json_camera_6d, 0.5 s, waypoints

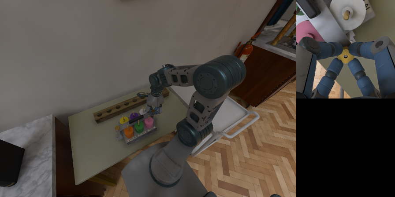R 36 79 750, -5 67 74, 75 -46 47, 20, tips 0 -20 157, 20 0 157, 0 19 157, -19 0 157. Base. Camera 754, 0 -65 -76
{"arm": {"position": [0.036, 0.079, 0.750], "rotation": [-0.657, -0.581, 0.480, 0.752, -0.461, 0.471], "gripper": 0.020, "thumb": [0.000, -0.020, 0.157], "index": [0.020, 0.000, 0.157], "middle": [0.000, 0.019, 0.157], "ring": [-0.019, 0.000, 0.157]}, "base": [0.000, 0.000, 0.000]}

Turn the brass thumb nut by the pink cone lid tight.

{"arm": {"position": [0.035, 0.081, 0.751], "rotation": [0.176, -0.718, 0.674, 0.983, 0.164, -0.083], "gripper": 0.005, "thumb": [0.000, -0.004, 0.149], "index": [-0.005, -0.001, 0.143], "middle": [0.000, -0.007, 0.142], "ring": [0.007, -0.001, 0.141]}, "base": [0.000, 0.000, 0.000]}
